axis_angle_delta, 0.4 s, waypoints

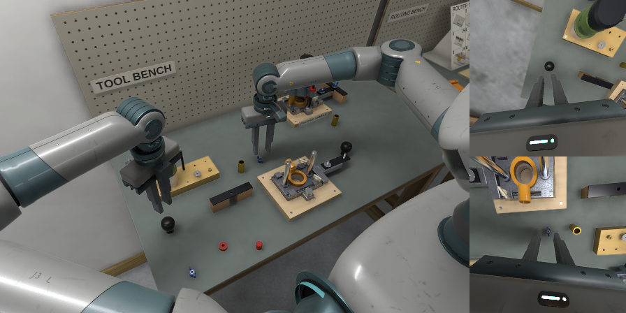R 624 -121 63, -1 -1 -100, 22 98 -1, 32. L 509 248 147, 0 1 -100, 45 -89 -1, 20. Base. Camera 38 309 761, 61 -34 -71, -49 -87 0

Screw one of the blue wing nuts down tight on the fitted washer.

right position: 0.2 0.1 -4.8; rotation: 0.06 -0.13 0.99 5.2
left position: 0.0 -0.1 0.0
base: 0.0 0.0 0.0
